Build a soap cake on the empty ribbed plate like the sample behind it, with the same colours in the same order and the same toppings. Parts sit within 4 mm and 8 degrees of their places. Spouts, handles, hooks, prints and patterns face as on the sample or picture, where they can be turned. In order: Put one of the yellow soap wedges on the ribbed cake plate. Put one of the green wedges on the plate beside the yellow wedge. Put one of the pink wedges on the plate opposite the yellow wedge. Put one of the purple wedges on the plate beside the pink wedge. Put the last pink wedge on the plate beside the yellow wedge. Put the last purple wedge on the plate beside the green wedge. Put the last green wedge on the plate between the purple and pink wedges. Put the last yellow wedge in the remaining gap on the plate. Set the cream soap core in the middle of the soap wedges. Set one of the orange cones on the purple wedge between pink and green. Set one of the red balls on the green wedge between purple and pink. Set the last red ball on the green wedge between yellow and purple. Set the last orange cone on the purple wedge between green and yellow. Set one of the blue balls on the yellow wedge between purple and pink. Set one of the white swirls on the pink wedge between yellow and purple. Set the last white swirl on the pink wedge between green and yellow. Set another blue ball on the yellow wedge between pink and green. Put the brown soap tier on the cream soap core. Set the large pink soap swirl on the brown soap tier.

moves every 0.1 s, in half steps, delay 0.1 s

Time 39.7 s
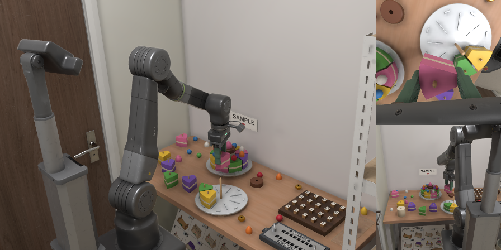C524 R520709623499600500456500410053e465592576

R530540482500538500500
R527544485500538500500
R519548488500538500500
R512546492500534500500
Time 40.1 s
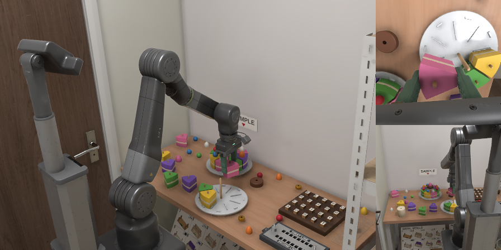C524 R527718619500600500433500426053e472595580

R506538494501528499500
R502528496501520499500
R499512499500510500500
R499502499
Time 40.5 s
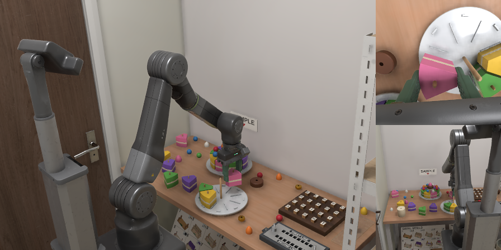C524 R529726618500600501418500442053e477599585

hold
hold
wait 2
R497498500
hold
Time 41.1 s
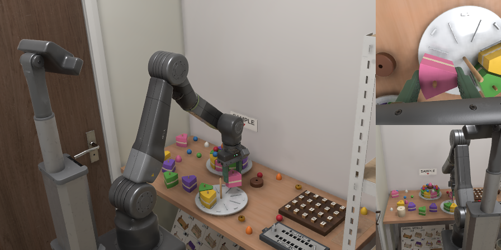C524 R529727618500600500418500443053e478599585

hold
hold
R497516497
R499534499
R499538499
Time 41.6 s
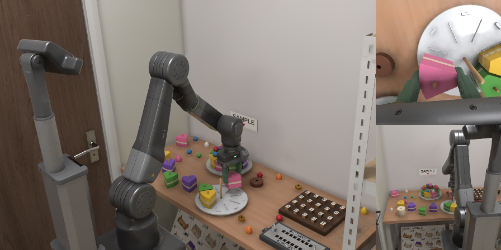C524 R529730618499600500418500443053e478599586

R499532499
R499524499
R499518499
hold
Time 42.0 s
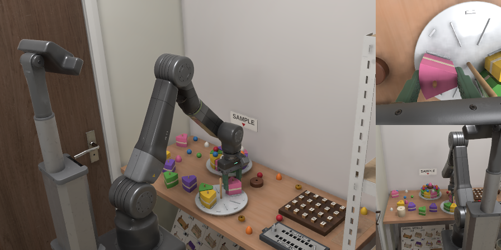C524 R529736618499600500418500443053e482603590

hold
hold
R499498499500500500510
hold
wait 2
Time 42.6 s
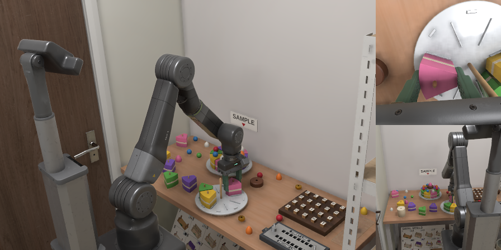C524 R529737618499600500418500443053e483603590

hold
hold
R499500499
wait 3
R499474499
R497448500500500500507
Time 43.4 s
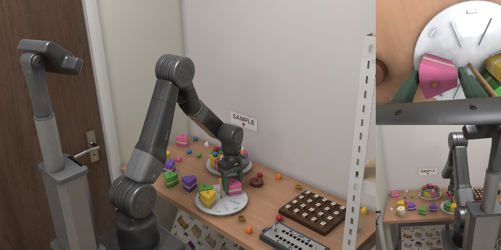C524 R529737618499600500418499443063e483603590

R493422501501498499500
R486412508500496500500
R465418527500494500500
R445438547500492500500
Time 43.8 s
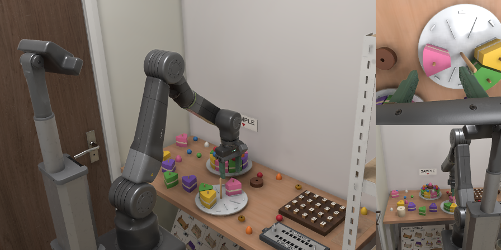C524 R527720619500600500419500442070e475597583

R428464560500490500500
R418486567500490500500
R413504569500490500500
R413514569500490500500
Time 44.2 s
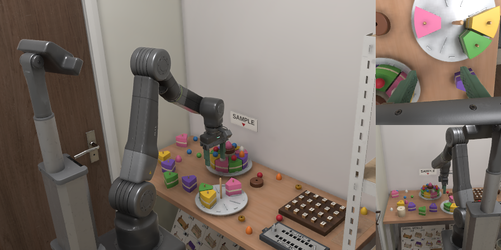C524 R512714633500600500423500436070e464594582

R415520570500490500500
R415524570501490501500
R416526569501490501500
R418528567501492501500
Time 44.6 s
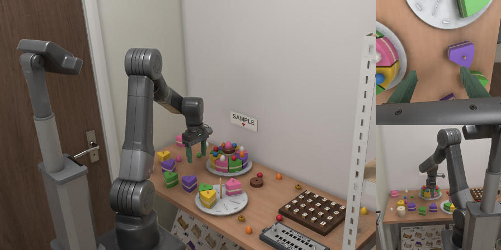C524 R493718648500600500428500430070e458596590

R418528567501492501500
R418528567501490501500
R419528563500490500500
R425526560500492500500
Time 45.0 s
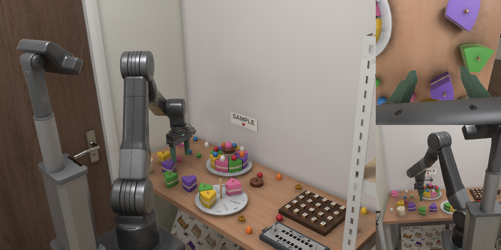C524 R476725663500600500433500425070e451600601

R439518549501494501500
R455510534501494501500
R477502516
hold
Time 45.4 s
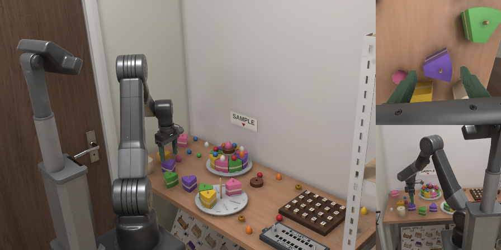C524 R464728673500600499437500422070e445605609

hold
hold
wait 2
R502500496
hold
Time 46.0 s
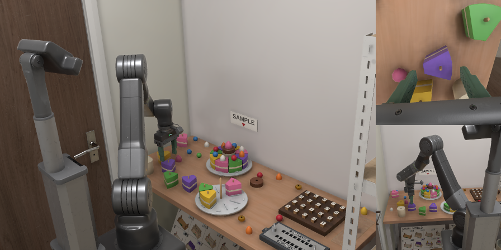C524 R464728673500600500437500422070e445606609

R502498496
hold
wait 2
R500514500501498499500
R500532500
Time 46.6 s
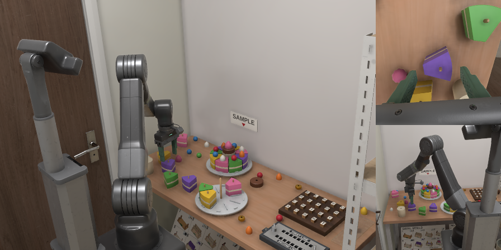C524 R464729673500600500437500422070e445605609

R499544499500498500500
R500544497
R500536497
R501524499
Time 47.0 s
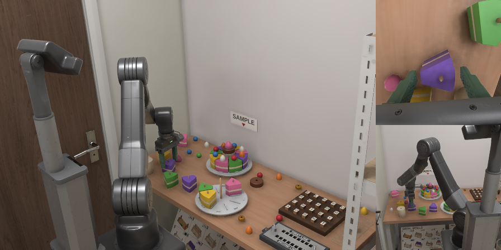C524 R464738673500600500438500422070e445609614

R500512497
hold
hold
R500498497501500501460
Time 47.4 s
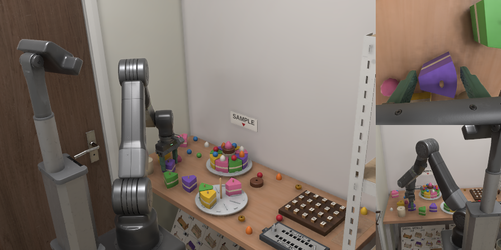C524 R464741673500600500438500422070e445611616

R500498497501500501460
R500498497500500500460
hold
R500498500500500500460
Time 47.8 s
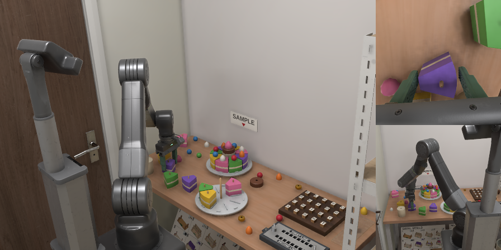C524 R464741673500600500438500422054e445611616

R501498499500500500490
R500498497500500500490
R500498497500500500490
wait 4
R502482496500494500500
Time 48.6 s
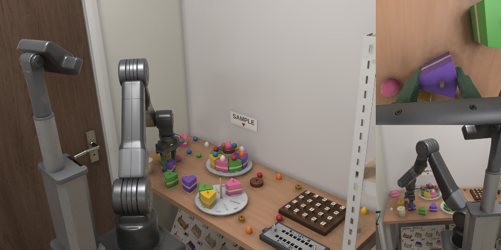C524 R464741673500600500438500422053e445611616

R506464492500488500500
R517452481501478499500
R529452470500470500500
R538452461500464500500
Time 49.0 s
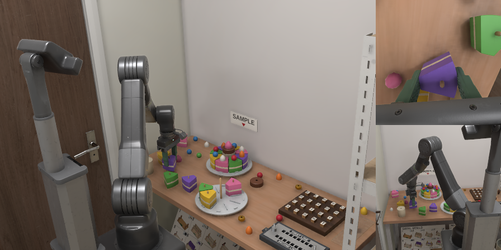C524 R466733671500600500448500415053e446608612

R541454459500464500500
R542458454500464500500
R542462454500462500500
R545464454500462500500
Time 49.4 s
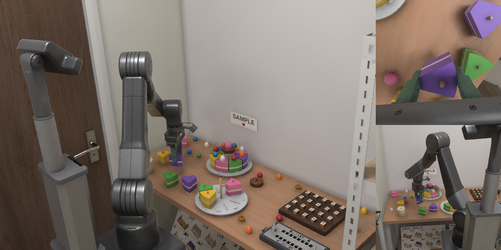C524 R475724662500600500473500404053e450601602

R546464453500462500500
R546466453500462500500
R545468452499462499500
R546470453499464499500
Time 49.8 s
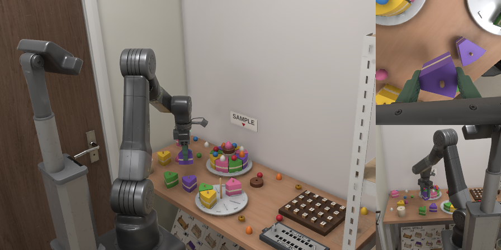C524 R485717653500600501501501400053e453596593

R548470452500464500500
R549472450500462500500
R548472452500462500500
R548474452499462499500
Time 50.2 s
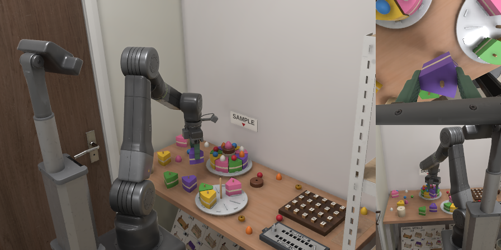C524 R495711642500600501529501404053e456593584

R549478450499462499500
R549480450500462500500
R549480450500464500500
R549484450499464499500
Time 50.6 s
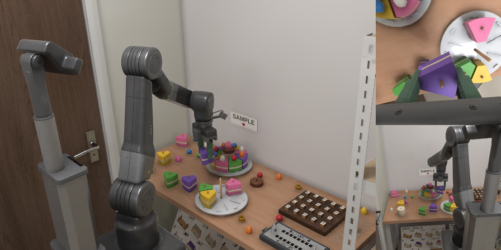C524 R506707632499600501554501416053e458591578

R549486447499462499500
R551490449500462500500
R551494449500462500500
R551500449500462500500
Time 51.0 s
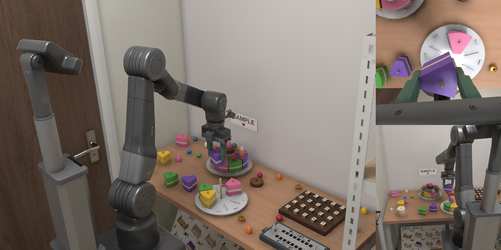C524 R517705622499600500575501434053e461590573

R549508450499462499500
R546520453499462499500
R542532457500462500500
R533542465500464500500
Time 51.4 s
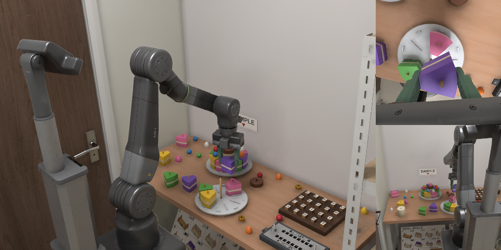C524 R527708611500600500591500458053e466591572

R523550475500468497500
R512544486500474497500
R503534494500480500500
R499518499500488500500
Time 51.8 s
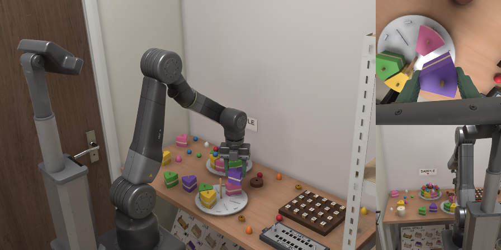C524 R532717607500600500598500479053e473594575

hold
hold
R499496499
hold
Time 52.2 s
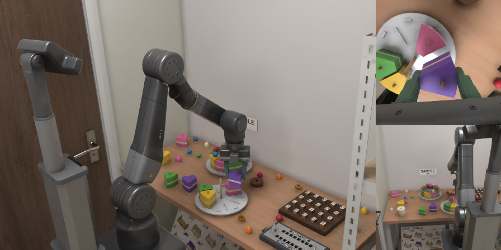C524 R532719607500600500598500482053e475595576

hold
R497498500
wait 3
R497518500
R497538500
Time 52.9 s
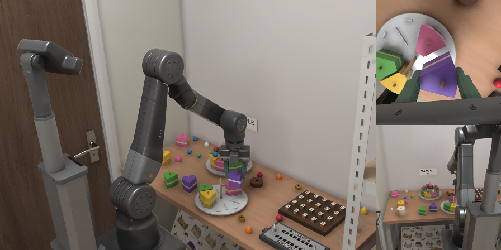C524 R532719607500600500598500482053e474595576

R499556499
R499562499
R499554499
R499538499501500499500
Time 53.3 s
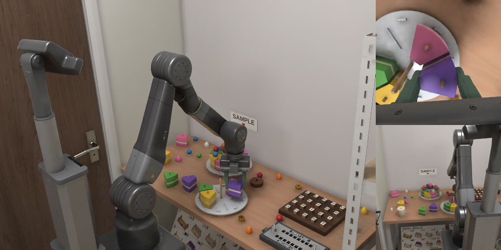C524 R532732607500600500598500482053e480599582

R499524499
R499516499
hold
R499500499
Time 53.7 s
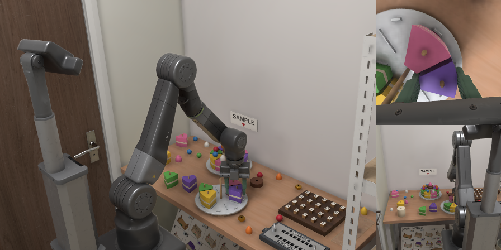C524 R532737607500600500598500482053e484601585

hold
hold
R499500499500500500510
hold
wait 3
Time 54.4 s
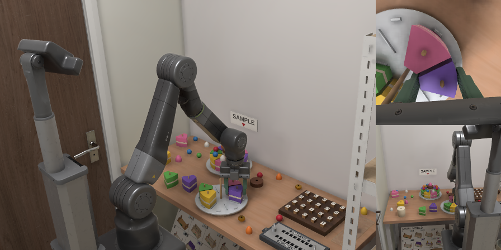C524 R532737607500600500598500482063e484602585

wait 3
R499476499
R497450500500500500507
R494422503503494500500
R494408511503488500500
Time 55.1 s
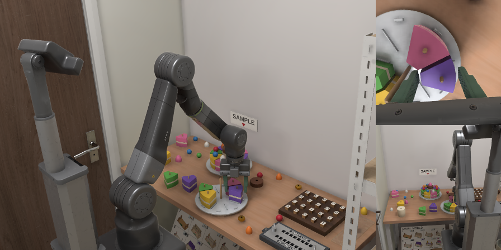C524 R532732607500600500598500482063e481599583

R485408534503480500500
R475418557503476500500
R467440578503474500500
R464460592503474500500
